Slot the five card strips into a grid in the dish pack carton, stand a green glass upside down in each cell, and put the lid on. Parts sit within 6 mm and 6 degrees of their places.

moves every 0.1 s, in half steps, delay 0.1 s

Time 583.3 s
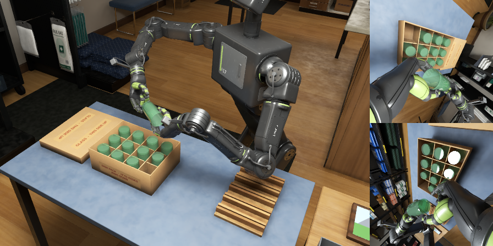C537 R470678521551500414471594482043t515507624i515586625m507544575r490540566l478539560e475648644 L483678497449500586529406518047t516485624i524422625m506424625r490457556l478458551e580701464

R529502464t500506500i499494500
R526502467t500512500i499488500
R520502473i500488500e479502452 L504502501
R514502483t500510500i500489500e483502462 L504504501
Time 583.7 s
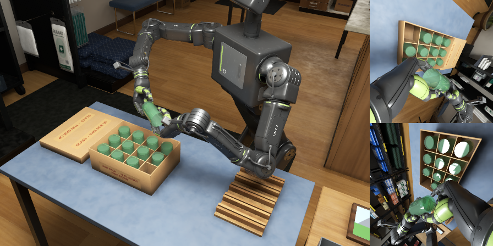C537 R474678514550498414471594482031t515515624i514579625m507544575r490540566l478539560e472648639 L483678497449500586529406517047t516485624i524422625m506424625r490457556l478458551e580701464

R508504494t500498500i501498500 L504506501
R507506498t501507499i502489498m500500498r500500499l501500499 L503506503
Rt502517497i503480496m500500497r500500497l501500497 L502506504t501480496i499511498m500509498
R507504498t502525495i503474494m500500497 L502506504t500493500i500504500m500503500
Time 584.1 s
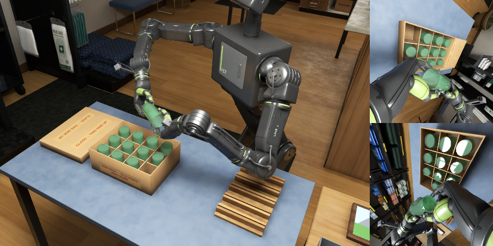C537 R475679513550499413471594482029t515516624i515576625m507544573r490540565l479539559e471647637 L484679497449500586530406517047t516486624i524422625m506425625r490457556l478458551e581701464

R507506498m500500497r500500497l501500497 L503506503t500501500i500499500m500499500
R507506498t502526494i503474493m500500497r500500497l501501497 L503508503t500503500i500496500m500497500
R506506500m500500497 Lt500504500i500495500m500495500
R506506500m500500497r500500497l500500498 L503506503t500514500i499485500m500483500r500502504l500501504
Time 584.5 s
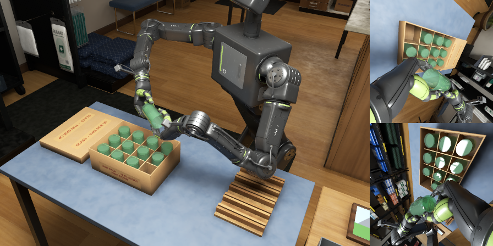C537 R475681513550499414471594482028t515517624i515575625m507544569r491540561l480540555e471647637 L484681497449500586530406517054t515489624i524419625m506422625r490457556l478458551e581702464

R504506504m500500497r500500497l500500498 L506506500t500512500i499489500m500486500r500501503l500501503
R499504513 L511506491t500507500r500502507l501502506
R493502519500500503500m500500497r499501498l500501498 L518504478i500499500l500500503
R490502510507494513500 L527500460t500499500r500500504l500500503
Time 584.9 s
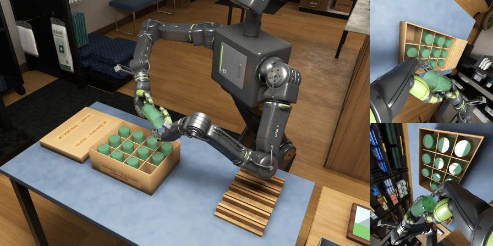C537 R474681515550499414471594482028t515517624i515575625m507544566r491540558l479540553e472648639 L485682495449500586529406517077t515500624i523408625m506408625r490459563l479460556e583702464

R491502492515486525500 L537494444r500500502l500500502
R499500463524478539500t503526494m500501498r500501499l500501499 L543490434r500500502
R507500440530474547500 L546488428
R512498432531472552500e468450371 L546488428r500500502l500500501
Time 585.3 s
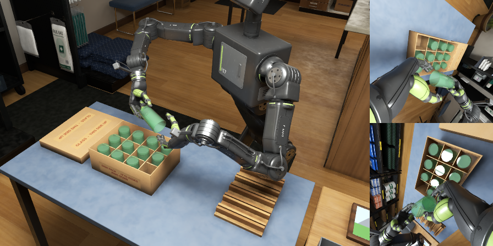C537 R472683509559527424449585490028t515517624i515575625m507545563r490541557l478541551e467642626 L493679481449500586529406518077t515499624i524408626m506408625r490459565l478460558e591699458

R512500432533472553500r500501499l500501499 L548486429
R512500435533472553500 L548486432
R514500436531472552500 L546486434
R514502436531472552500 L543486434l501501501
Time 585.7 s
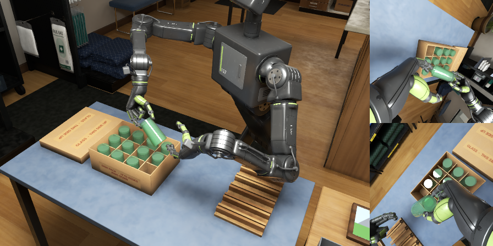C537 R474685494554567449420560494028t515517624i515575625m507545563r490542556l478542551e465629600 L503676465449500586529406517077t515499624i524408626m506408625r490459566l478460559e599694453

R515502435531472552500 L543486434
R515504435531472552500 L545486432e492476482
R515506437531472552500 L546486434
R517510444531472552500 L545486435
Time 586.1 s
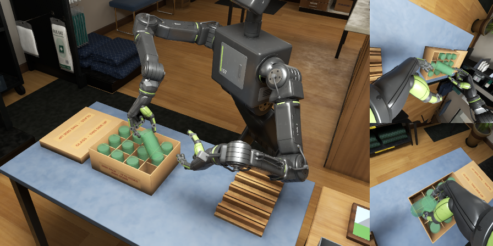C537 R475687481530593478405528485028t515517624i515575625m507545563r490542556l478542551e474620573 L512673449449500586530406517077t515499624i524408626m506408625r490459567l479461560e604689449

R517516453530474550500 L544486439e505456469
R513522471522478540500e543536420 L536490454e503458470
R508524491515484528500e521552451 L526494467
R504518504509492514500e511542471 L512496487
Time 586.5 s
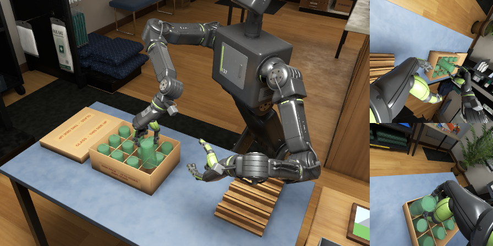C537 R477691473502600499404502472028t516517624i515575625m507545563r490542556l478542551e483622557 L519671437449500586530406517077t515499624i524408626m506408625r490459567l479461560e609683444

hold
hold
hold
R503512506497500500500 Lt500501500i500498500m500498500
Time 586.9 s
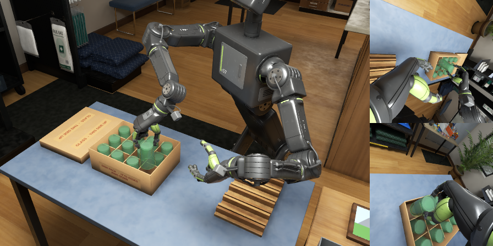C537 R476692474500600500404500471028t516517624i515575625m507545563r490542556l478542551e484622556 L519671437449500586529406517077t515499624i524408626m506408625r490459567l479461560e609682444

R502526507494500500500e491544497
R502548507494500500500e487576496
R502566507496500502500e489594497 Lt500501500
R502576507e496598493
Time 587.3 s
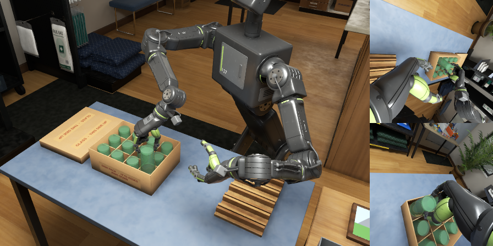C537 R476702474500600497404499470028t516517624i515575625m507545563r490542556l478542551e481633557 L519671436449500586529406517079t515500624i524406626m506406625r490459567l479461560e609682444

R503576506e505598491
R504570507e510596493
R503558506e513582498
R503546506e514564497
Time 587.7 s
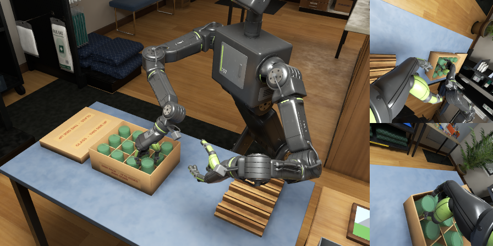C537 R476717474500600497404499471028t516517624i515575625m507545563r490542556l478542551e481651558 L519671436449500586529406517080t515501624i524406626m506406625r490459567l479461560e609682444

R503528506t501520496i502480496r500501500e514544494
R503516506500500500500t500507499i500493499e514532491
R503510506t500499500i500501500r500499500e513524493
Rt500497500i500503500r500499500e512518490
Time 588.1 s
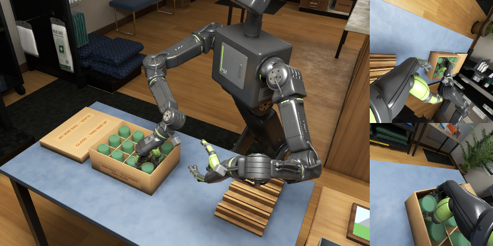C537 R476720474499600496404498471029t516516624i515576625m507545563r490543556l478542551e481656559 L520671437449500586529406517080t515501624i524406626m506406625r490459567l479461560e609682444

Rt500496500i500503500
R504498504i500502500
R504486504m500500501r500500501l500500501e508510491
R504462504t499500500m500499505r500499502l500498504e505500491
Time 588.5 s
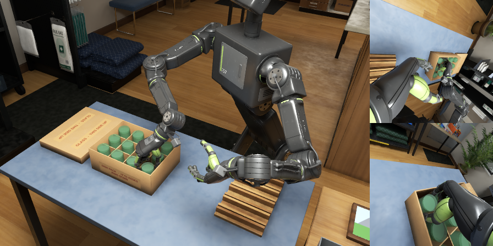C537 R476720474499600496404498471035t516512624i515579625m507545563r490542556l478542551e481658559 L519671436449500586529406517080t515501624i524406626m506406625r490459567l479461560e609682444

R503446506t499495500i500506500m500500506r500499506l501497504
R502446504t500487500i500515500m500500506r500499505l500499503
R502460504m500500506l500500502
R503480503m500499505r500500502l500500502
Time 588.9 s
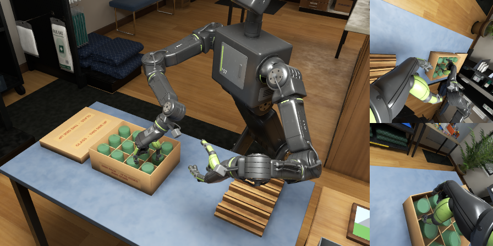C537 R476709474500600496404498471051t515502624i515592625m507544570r490541562l478540555e480653560 L519671436449500586529406517080t515501624i524406626m506406625r490459567l479461560e609682444

R503494503t500497500r500500502
Rl500500502
Rr500500502
Rm500500501r500500502l500500502 B500499499
B504493491
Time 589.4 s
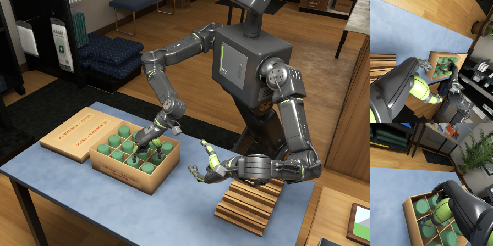C537 R476708474499600496404498471055t515499624i515594625m507543574r490541564l478540557e480652560 L519671436449500586529406517080t515501624i524406626m506406625r490459567l479461560e609682444

Rr500500502l501499502 B510481475
B515469459
B520458446
B523452438
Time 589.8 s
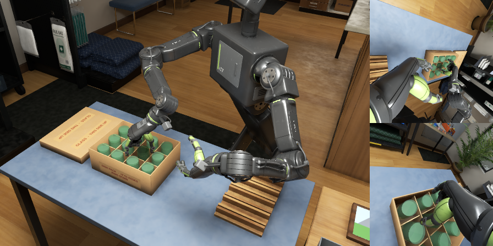C537 R465708485499600497403498477055t515499624i515594625m507543574r490540566l479539559e473653571 L505671444455499589531406515080t515501624i524406626m506406625r490459567l479461560e593682447

B522450434
R497504509 B519452437
B518459447
B514470461
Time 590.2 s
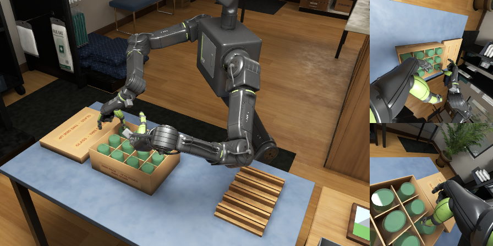C537 R428708529499600497400499499055t515499624i515594625m507543574r490540566l479539560e455653615 L460671481475500597533406508080t515501624i524406626m506406625r490459567l479461560e542682465

B509483478
hold
hold
hold
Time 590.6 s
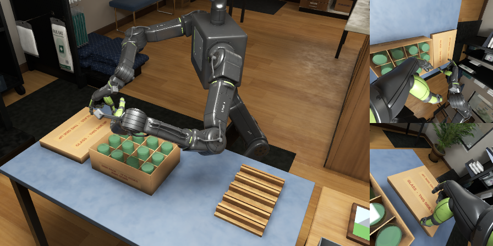C537 R421708541499600497400499504055t515499624i515594625m507543574r490540566l479539560e453653621 L449671491481500598534406506080t515501624i524406626m506406625r490459567l479461560e535682469

hold
hold
hold
hold
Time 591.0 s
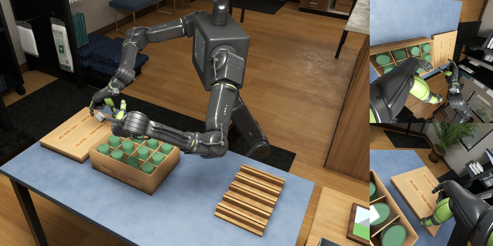C537 R421708541498600497400499504055t515499624i515594625m507543574r490540566l479539560e453653622 L449671491481500598534406507080t515501624i524406626m506406625r490459567l479461560e534682469

hold
hold
hold
R491498524 L485512510489508506500
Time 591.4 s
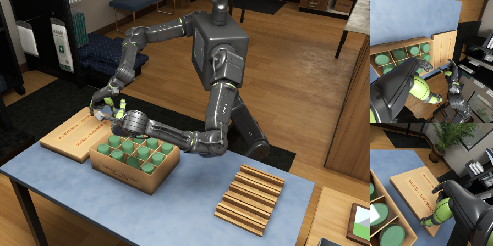C537 R421708541498600497400499504055t515499624i515594625m507543574r490540566l479539560e453653622 L450671491481500598534406506080t515501624i524406626m506406625r490459567l479461560e534682469

R479498546499498499500 L464526515473518513500
R464498567499496499500 L441540519461526521500
R454496580497494500500 L426550520451532525500
R451494586497494500500 L421556522447534527500
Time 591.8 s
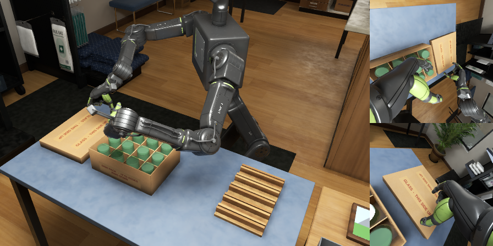C537 R415707551499600496400499502055t515499624i515594625m507543574r490540566l479539560e450652635 L440678493495520598547414520080t515501624i524406626m506406625r490459567l479461560e521679471

R453494585499494499500 L423556523446536528500
R454492583500494500500 L424556525444536530500
R453492585500494500500 L424558525444534530500
R453496585499494499500 L424558527444534530500
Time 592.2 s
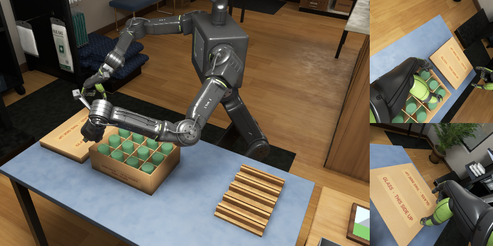C537 R405706567499600495400499498055t515499624i515594625m507543574r490540566l479539560e450650648 L425690497511553584568435533080t515501624i524406626m506406625r490459567l479461560e510676476

R454504583497494500500 L427560527446536528500
R464528570497496500500 L437568526446536528500
R473554554500496500500 L451578523446536531500
R480576542500494500500 L464588518446536531500
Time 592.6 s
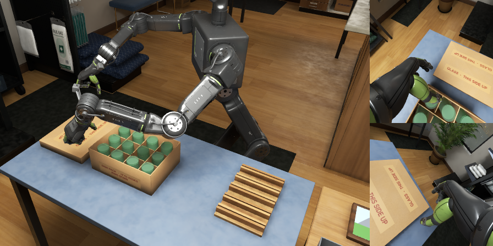C537 R395708584500600494400500494055t515499624i515594625m507543574r490540566l479539560e453650662 L409705501515585551588466532080t515501624i524406626m506406625r490459567l479461560e500675484

R485584533499494501500 L472592518447534530500
R488572527499496501500 L481578517457528525500
R491552521 L489558514469520518500
R499528513500498500500 L496530510483510509500
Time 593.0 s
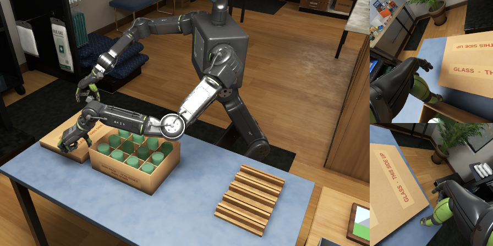C537 R390725591500600493401500490055t515499624i515594625m507543574r490540566l479539560e455658665 L400725503502599511599497513080t515501624i524406626m506406625r490459567l479461560e501683489

L503510506494504503500
R503500503
L504500501
L503502503
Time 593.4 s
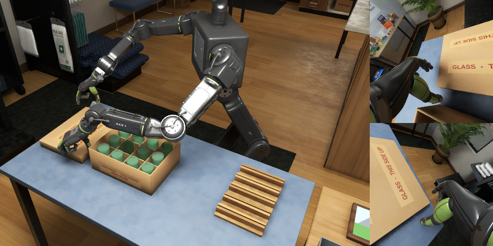C537 R390728592501600493401500489055t515499624i515594625m507543574r490540566l479539560e455659665 L400727503500600506599500510080t515501624i524406626m506406625r490459567l479461560e501683489

R501510501 L500510503
R501520499497500500500 L497522503500500503500
R501530496 L494534506
R501536493 L492540509500500503500
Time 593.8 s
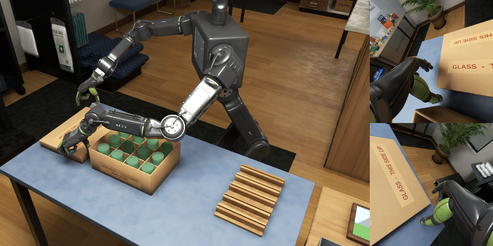C537 R390730591501600492401500489055t515499624i515594625m507543574r490540566l479539560e455661663 L399731503499600507599501510080t515501624i524406626m506406625r490459567l479461560e501684491

R504538490 L493538513
R505532489 L499530516501500501500
R508520486 L499518521
R509510484499500501500 L499510521
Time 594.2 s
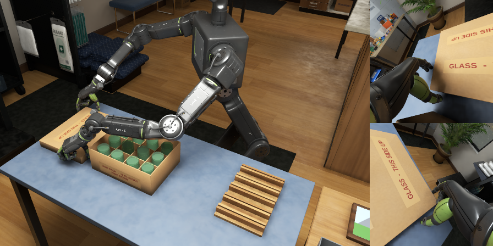C537 R390738588501600492401500489055t515499624i515594625m507543574r490540566l479539560e455665659 L397739505498600508599501510080t515501624i524406626m506406625r490459567l479461560e499686495

R510504487 L499502521
R508502491 L499500516
hold
hold
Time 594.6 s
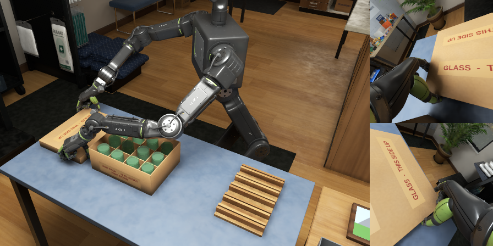C537 R391738586500600492401500489056t513498624i514595625m507543574r490540566l479539560e455665658 L396739508498600507599502511081t514501624i523405625m506406625r490459567l479461560e498687496

Rt503502500 L505498510t501499500
Rt504502500 Li502501500
R504500498i501499501 Lt502499500
R504494498 L506494508i502502500
R504486498t505503501i502498500 L505484510
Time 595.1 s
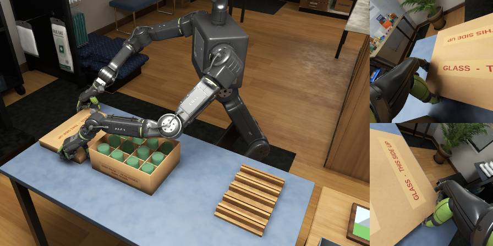C537 R391738586500600492401500489057t513498624i514596626m507543574r490540566l479539560e455665658 L395739508498600507599502511081t514501624i523405625m506406625r490459567l479461560e498687496

R504472496 L502470510
R506456494t506504501 L502456510t502499501
R506440494 L503442511t503498501i502502501e484472491
R504430496t507505502i501498501 L503428511i503503501
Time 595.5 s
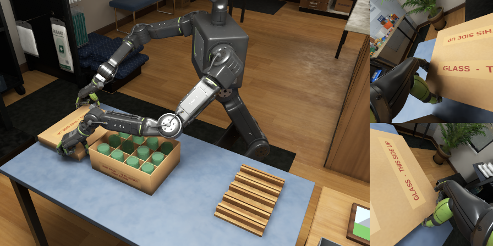C537 R391729585500600492401500489057t513498624i515595625m507543574r490540566l479539560e454661660 L395731508497600507599502511081t514501624i523404625m506406625r490459567l479461560e498684494

R503418494 L502418513
R503414494i501497501 L502414513
R504416496t506503501i501496501 L505416513i503504500
R504422496t503509501i500490501m500500499r500500498l500500499 L505422513
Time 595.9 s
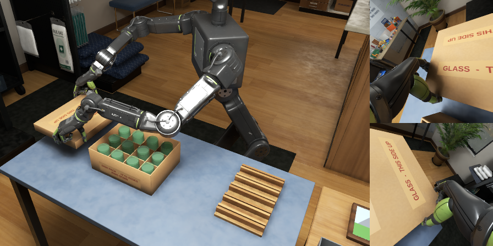C537 R391712585500600492401499489057t513497625i515595625m507543574r490540566l479539560e453652663 L395713508497600507599502511081t514501624i523405625m506406625r490459567l479461560e496678491

R504442496t503518501i501481501m500500497r500500497l500500497 L503442511t504498500i503504500
R504462496t504529500i502473500l501500497 L503462511
R504482496t505526500i503476500m500500497r500500497 Li503504501
Rt507520501i502482500m500500497r499500497l501501497 L503492514t503497501i502504501
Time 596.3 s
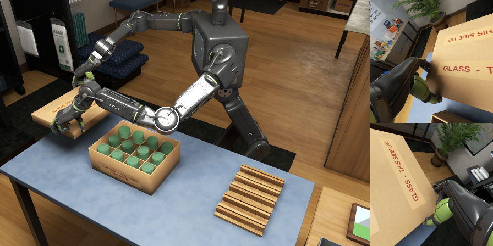C537 R391704585500600493401499489051t510501624i514590626m507543572r491540563l479539557e453648664 L395704508497600507599502511081t515502624i524405625m506406625r490459567l479461560e495675490

Rt508512501i502488500m500500497
Rt508508501i501492500m500500497r500500497 L503498514t504497501i502505501
Rt508504501i501496500m500500497r500501497l500500498
Rt508503501i501498500m500500497l500501498 Lt504496500 B501497505
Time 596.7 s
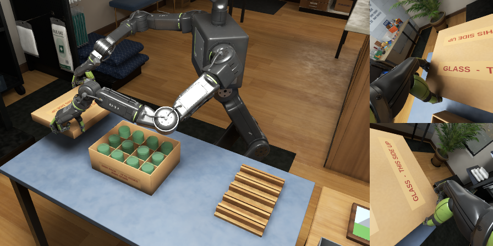C537 R391703585500600493401500489052t510500624i514590625m507544568r490540560l479540554e453648664 L395704508498600507599502511081t514502624i524405625m506406625r490459567l479461560e494675490

Rt508502501i501499501m500501498l500501499 B502491513
R504498496t507502501i500500501m500500501r500501501l500500501 B504484523
Rt507501501m500500503r500500502l500500502 B506478532
Rt508503501r500500503l500499503 B509472540
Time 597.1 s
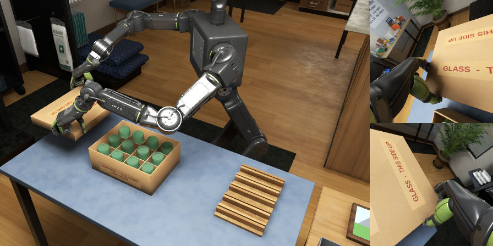C537 R389703581501600493402500482055t509498624i514592626m507544567r490541560l478540554e445648663 L398704504497600507598502518081t514501624i524405625m506406625r490459567l479461560e498675492

Rt509509501i501494500 Lt505496501 B510466548
Rt510517501i502488500r499500500l501500500 Li502506500 B512462555
Rt510524501i502480500m500500498r500501498l501501498 B513458562
Rt510517502i502486501m500500497 Lt505495501 B515454568
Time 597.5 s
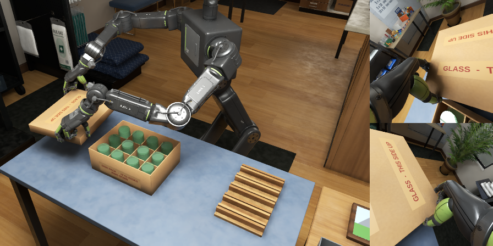C537 R384703571502600493405500469052t510500624i514591626m507544569r490541561l479540555e431648661 L404704496496600506595502531081t514501624i524405625m506406625r490459567l479461560e503675498

Rt510511502i501491501r500501497l500501498 B516451572
Rt510507501i501494500m500500497l500500498 B517449575
Rt509505501i500496500m500501498r500501497l500501498 Li502506501 B517447578
Rt508504501i500498500r500500499l500500499 B518446579
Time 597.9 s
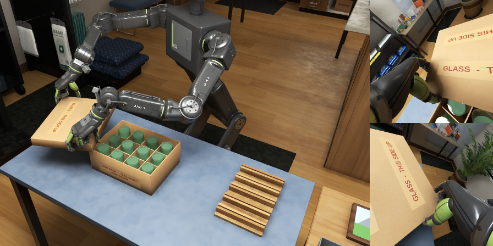C537 R380703552504600494416500446053t510500624i514591625m507544564r490542558l478541552e400648649 L418704485495600505584502554080t515501624i524405625m506406625r490459567l479461560e515675513

Rt508503501i501499500m500500501r500500501l500500501 B518446580
Rt507502501m500499503r500499503l500499502 B518447578
Rt507502501i501500501m500499504r500499503l501499503 B517449577
Rt507501501m500500504r500499503l501499503 Lt506495501 B516451574
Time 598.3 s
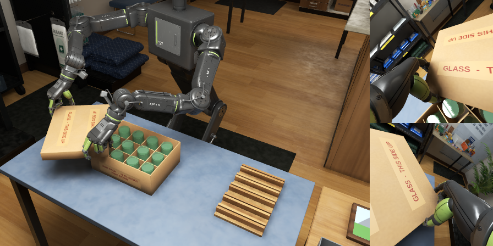C537 R380703535505600495430500429054t510499624i514592625m507544566r490542559l478541553e382648637 L432704478494600504570502571080t515501624i524405625m506406625r490459567l479461560e520675524

Rm500500503r500499503 Li502507502 B515453569
Rt508504501i501497500m500500503l500500502 B514456564
Rt510512501i501492500m500500501l500500501 B512460557
Rt510522501i502483500m500500498r500500498l500500499 Li501507501 B510465551
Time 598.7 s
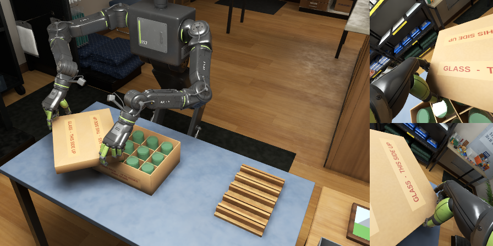C537 R383705517507600496448500415054t509498624i514591626m507544570r490541563l479540556e361647615 L446705473494600503553501585081t515501624i524405626m506406625r490459567l479461560e525675541

Rt510523501i502480500m500500497r500500497l500500498 B509470544
Rt510516502i501487501m500500497 L510494515t502495500i500502500m500502500r500500499 B507476536
Rt511511502i501492501m500500497r500500497l501501498 Lt501490501m500505500r500500497l500499498 B505482527
Rt510508502i500495501m500500497l501501498 Lt501486501i500505501m500507500l501500497 B504488518
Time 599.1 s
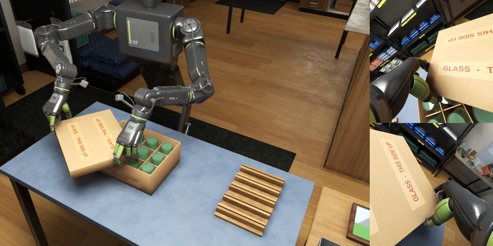C537 R389703510507600496458499409052t510500624i514591626m507544567r490541559l478540554e354647603 L457704474493600501542502591079t514500624i523403625m506408625r490459566l479461559e527675549

R507500501t508504501i500498500r500501498 Lt502493501i501504501m500503500r500500497l501500497 B502494509
Rm500501499l500500499 Lt503498501i501504501m500500501r500500497l501500497
Rt509508501i501494500m500501501r499501500 Lt503500500i501504501m500497500r500500497
Rm500501500r499501499 Lt503500500r500500497l500500498
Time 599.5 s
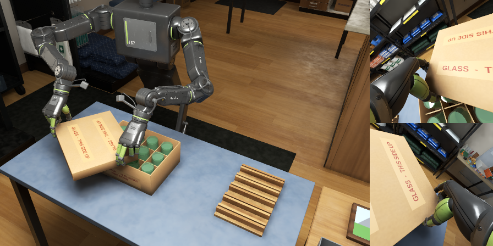C537 R389704509507600497460500409054t510499624i514592625m507544565r490541558l479541553e353647602 L457704473493600502541501591077t512498625i522402625m506411625r490460562l479461556e527675550

Rt509506501i501497500 Lt503500500i502503501m500498500r500499498l500499499
Rt507504501i500498500r500501500 Lr500499500l500499500
Rt506503501i500499500m500499501r500500502l500500501 Lt503500500i502502500m500499500l500500501
Rt506502501i500499501m500499503r500499503l500500502 Lt504498501i502503501r500500502
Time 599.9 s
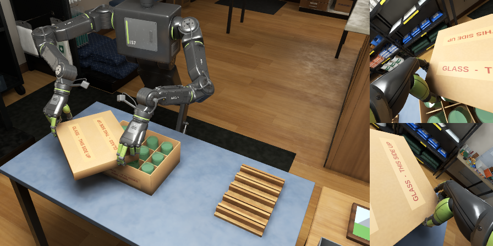C537 R389703509507600497460500409054t511499624i514592625m507545565r490542558l479541552e353647602 L458704473493600502541502591080t512500624i522402625m506408625r490459560l479460555e527675550

Rt506502501i501500501m500499504r500499503l501499503 Lt504496501i502504501m500501500r499500500
Rt506502501m500500504r500499503l501499503 Ll500499499
Rt507505501i501498500 Lt504494501i502507501m500502500r500499498
R513500501500498500500t508511501i501493500m500500501 L503500514500500500500t504490501i502509501m500504500r500499498l500499498
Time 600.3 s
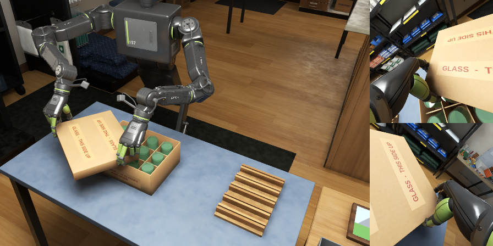C537 R389703509507600496460499409056t510498624i514592626m507544569r490541561l479540556e353647602 L458704473493600502541501591079t513500625i522402625m506409625r490459561l479460555e527675550

R520500499500496500500t508517501i501487500m500500498r500500498l500501499 L513500518500496500500r500499497l500499498
R534500496500490497500i501487501m500500497l500500498 L533500529499490501500t503492501i502506501m500502500l500499498
R548500493500482497500t508510502i500492501m500500497r500500497l500501498 L552502541500486503500t503495500i502505501m500499500r500499497l500499498
R562502490500478500500t508506502i500495501m500500497r500501497l500501498 L569506552501480501500t503498500i502504501m500497500r500499499
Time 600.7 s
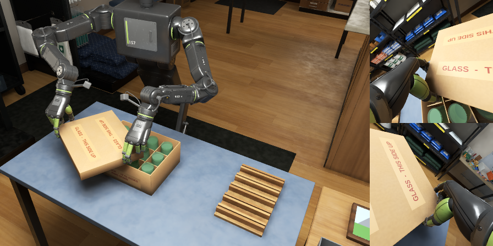C537 R394704508507600497467500406052t510500624i514591626m507544567r490541560l478540554e355647600 L465704478493600501533502594076t513498625i522402625m506412625r490458557l478458552e535678553

R572504488500476500500t508504501i500497500m500500497l500501498 L578506557500476500500t503499500i502503501l501501500
R576506487501474499500i501498500m500500499r500501499 L582506561500476500500t503500500m500497500r500501502l501501502
R579504487501472499500t509508501i501495500l501500500 L584506563501474501500r500501503l501501503
R582504486499472499500i501496501 L581506563501474501500t503500500i502502500m500498500r500502504l500501503
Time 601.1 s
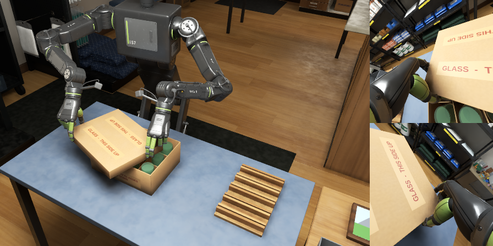C537 R409705504507600500486501401054t510499624i514591625m507544565r490542558l478541553e362648594 L484706489493600499514502599080t512500624i522402625m506409625r490458559l479459553e552680563

R583504485499472499500t508505501i500497500 L580506564501474501500r500501503l500501503
R582504486501474499500t507503501i500498500m500500501r500500501 L574506562501476501500r500501503
R578504491501476499500t507502501i501499500m500500502r500499502l500499501 L568506556501476499500l501501502e539488529
R564502494499480499500t506502501m500500503l500499502 L552504547501482499500t502500501r500500502
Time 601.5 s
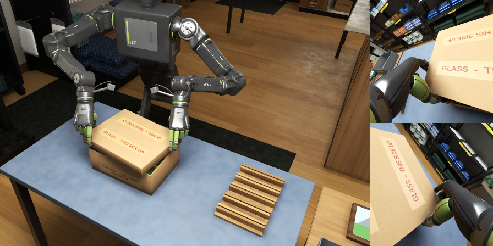C537 R425706500507600502506501400055t510498624i514592625m507544566r490542559l479541553e371649588 L501707501493600498494501600081t513501624i521402625m506408625r490459563l479460556e567677573

R544500497499486499500t506502501i501500501m500500503r500499503l500499503 L533502534500488500500
R526502502t506502501m500500503 L515502522t502500500l500500501
Rm500500503r500500503l501500502 L503502511t501497500i502504501m500501500
Rt507506501i500497500 Lt502492501i503507502m500503500r500500499l500499500
